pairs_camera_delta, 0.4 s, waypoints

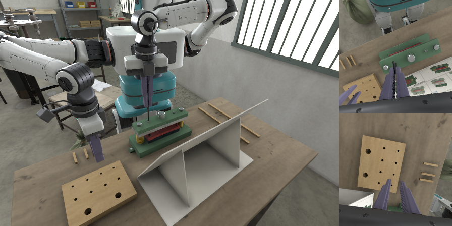R -228 131 547, -5 82 57, -59 -49 65, 25. L -79 -37 623, -4 82 57, 94 -16 30, 4. Base. Camera 539, 4 -82 -58

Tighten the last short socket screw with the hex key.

R: position x=+0 y=+0 z=-1 | L: position x=-2 y=+4 z=+2 rotation rx=-2.2 ry=+45.1 rz=+32.1 grip=-4 | base forward=+0 left=+0 turn_left=+0.0
